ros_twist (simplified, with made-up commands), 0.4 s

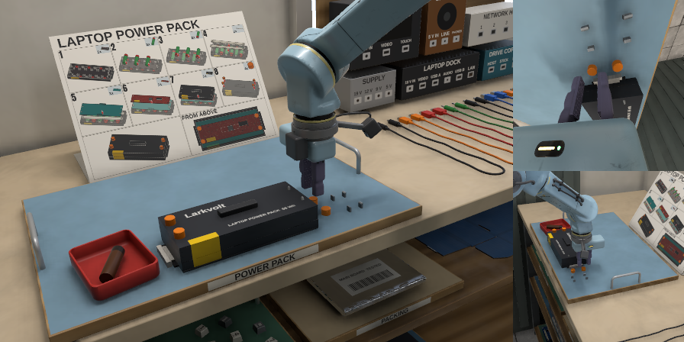R 475 153 53, -1 0 -100, -100 2 1, 22. Base. Camera -128 553 416, 82 -40 -42, -47 -88 -6

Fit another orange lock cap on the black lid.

twist: {linear: {x: 0.001, y: 0.000, z: -0.040}, angular: {x: 0.00, y: 0.00, z: 0.00}}
gripper: {position: 0.022}
cmd_vel: {linear: {x: 0.000, y: 0.000}, angular: {z: 0.000}}
